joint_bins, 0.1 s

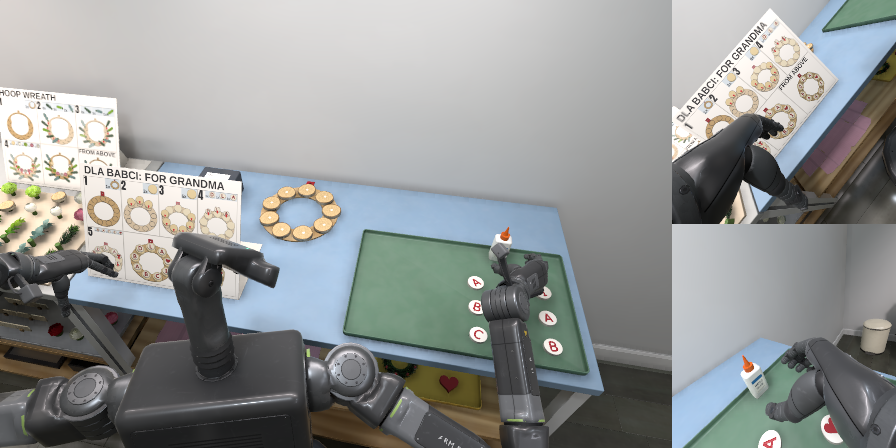R joints 122 132 -83 125 51 -57 100, 338 -646 108, 79 -6 -61, 5 -99 16, 64, tips 15 7 125, 21 86 125, 4 86 125, -12 87 122, -28 89 109. L joints 104 96 -40 130 120 -84 6, 338 308 147, 3 -3 -100, -79 61 -4, 96, tips 15 12 123, 21 -106 124, 4 -106 125, -13 -107 122, -28 -104 102. Torso joints 107. Base. Camera -246 -168 880, 70 -7 -71, -11 -99 -1

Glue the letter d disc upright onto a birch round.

119 128 137 119 156 128 82 171 128 128 128 128 128 128 128 128 128 128 128 128 128 128 128 128 128 128 128 128 128 128 255 128 128 128 128 128 128 128 128 128 128 128 128 128 128 128 128 128 128 128
